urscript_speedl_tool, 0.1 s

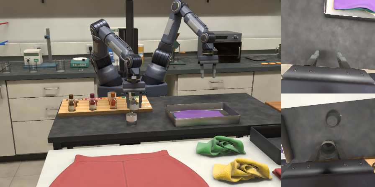R -35 477 1425, 2 99 -13, -99 0 -13, 50. L 399 394 1726, 2 99 -17, -99 0 -13, 59. Base. Camera 550, 0 28 96, 100 1 0

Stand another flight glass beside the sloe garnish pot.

speedl(in_tool([0.021, 0.006, -0.135, 0.00, 0.00, 0.00]), a=5) # right
rq_move(147) # right
speedl(in_tool([0.000, 0.000, 0.000, 0.00, 0.00, 0.00]), a=5) # left
rq_move(117) # left
set_base([0.000, 0.000, 0.00])
